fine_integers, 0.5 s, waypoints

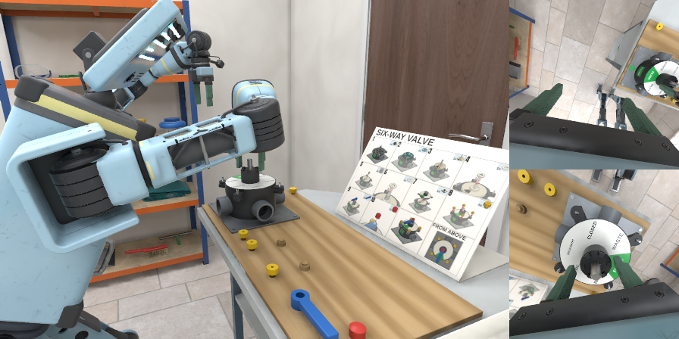R 516 15 169, 0 1 -100, -52 86 0, 69. L 489 317 345, 0 0 -100, 0 -100 0, 110. Base. Camera 59 -871 442, 45 85 -28, 88 -48 -3
51551,1537,16889,-8396,30233,86,6870,48891,31732,34535,31407,28,10,11000,0,0,0

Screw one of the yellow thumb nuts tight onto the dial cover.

46836,-5011,19668,-8401,30232,87,6870,48870,31738,34513,31410,29,12,11000,-1,1,0
